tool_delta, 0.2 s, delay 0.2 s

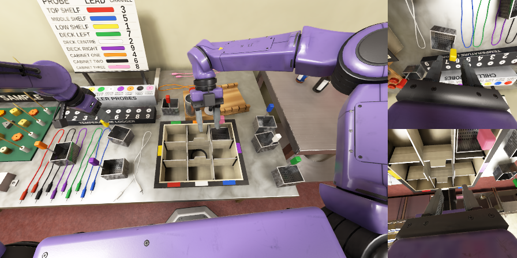R 49 436 293, 11 82 -55, 98 0 19, 46. L -350 466 356, 6 98 19, -95 0 30, 46. Base. Head -6 57. Camera 621, 0 84 54, 100 0 0

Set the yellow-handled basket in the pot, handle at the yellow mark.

R500500500500500500500 L507500532500500499500 B500500500 E500500
